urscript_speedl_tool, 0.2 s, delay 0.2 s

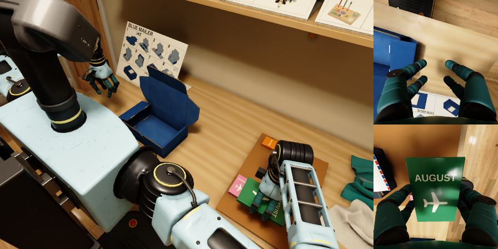R 242 624 295, -1 100 1, -55 1 -83, 84, tips 18 -50 131, 19 50 131, -19 50 132, -19 -50 132. L -333 583 755, 0 100 0, -92 0 38, 34, tips 18 25 131, 19 -25 131, -19 -25 131, -19 24 131. Base. Camera 743, 1 72 69, 100 -2 0

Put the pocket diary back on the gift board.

speedl(in_tool([0.002, 0.000, 0.119, 0.00, 0.00, 0.00]), a=5) # right
rq_move(96) # right
set_thumb([0.000, 0.000, 0.000]) # right
set_index([0.000, 0.000, 0.000]) # right
set_middle([0.000, 0.000, 0.000]) # right
set_ring([0.000, 0.000, 0.000]) # right
speedl(in_tool([-0.002, -0.001, 0.001, 0.00, 0.00, 0.00]), a=5) # left
rq_move(178) # left
set_thumb([0.000, 0.000, 0.000]) # left
set_index([0.000, 0.000, 0.000]) # left
set_middle([0.000, 0.000, 0.000]) # left
set_ring([0.000, 0.000, 0.000]) # left
set_base([0.000, 0.000, 0.00])
